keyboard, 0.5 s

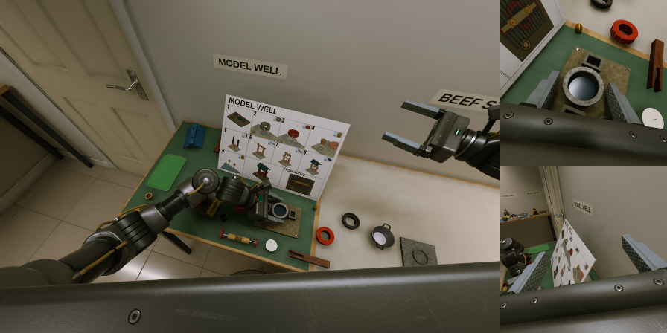R 368 349 373, -77 7 64, 62 -15 77, 110. L 103 676 268, 79 61 -5, -7 0 -100, 71. Base. Camera 707, 0 83 56, 100 0 0

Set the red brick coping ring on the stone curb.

R> a34 f72 s29 k1 l1 x25 L> a55 r52 w5 q8
